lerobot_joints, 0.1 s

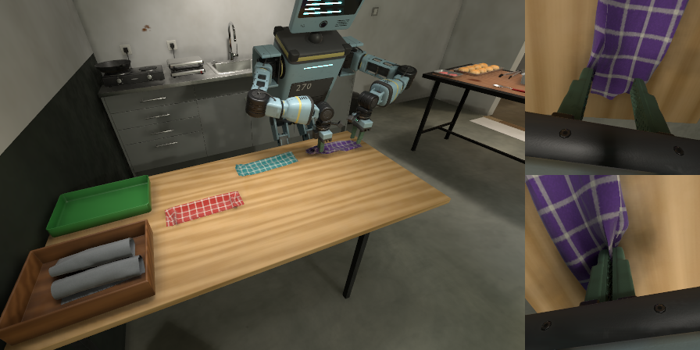R joints 102 33 -97 110 -101 79 -7, 417 -106 25, -6 5 -100, 100 -7 -6, 3. L joints 104 30 -94 106 -97 82 -16, 433 91 48, -9 -5 -100, -99 6 8, 43. Torso joints 425. Base. Camera 1360 -748 681, -76 26 -59, 35 94 -4
{"right_j1.pos": 102.0, "right_j2.pos": 32.9, "right_j3.pos": -97.2, "right_j4.pos": 110.5, "right_j5.pos": -101.2, "right_j6.pos": 78.6, "right_j7.pos": -7.0, "right_grip.pos": 3, "left_j1.pos": 103.6, "left_j2.pos": 29.9, "left_j3.pos": -94.3, "left_j4.pos": 106.2, "left_j5.pos": -96.6, "left_j6.pos": 81.6, "left_j7.pos": -16.4, "left_grip.pos": 39, "t1.pos": 424.7, "forward.pos": 0.0, "left.pos": 0.0, "turn_left.pos": 0.0}

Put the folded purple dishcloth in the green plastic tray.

{"right_j1.pos": 102.0, "right_j2.pos": 32.9, "right_j3.pos": -97.2, "right_j4.pos": 110.4, "right_j5.pos": -101.2, "right_j6.pos": 78.6, "right_j7.pos": -7.0, "right_grip.pos": 2, "left_j1.pos": 103.1, "left_j2.pos": 29.2, "left_j3.pos": -94.6, "left_j4.pos": 105.0, "left_j5.pos": -97.0, "left_j6.pos": 81.1, "left_j7.pos": -16.9, "left_grip.pos": 39, "t1.pos": 424.6, "forward.pos": 0.1, "left.pos": -0.2, "turn_left.pos": 0.0}
